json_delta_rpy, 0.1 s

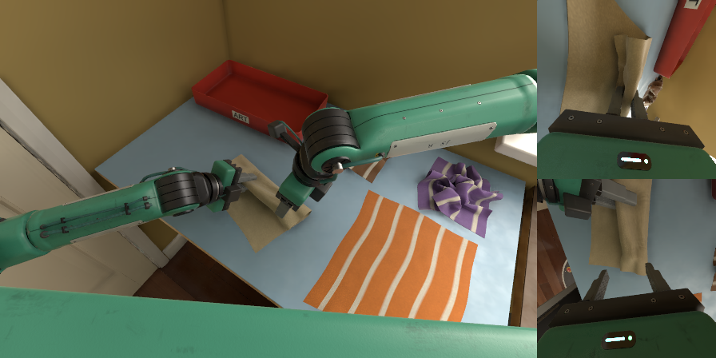R 418 -22 100, 12 20 -97, 85 -52 0, 68. L 507 81 29, 58 -57 -58, 50 -31 81, 16. Base. Head 4 54. Camera 127 6 572, 58 4 -81, 7 -100 0

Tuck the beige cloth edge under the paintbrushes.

{"left": {"position": {"x": -0.1, "y": 0.4, "z": 0.2}, "grip": 0.13}}
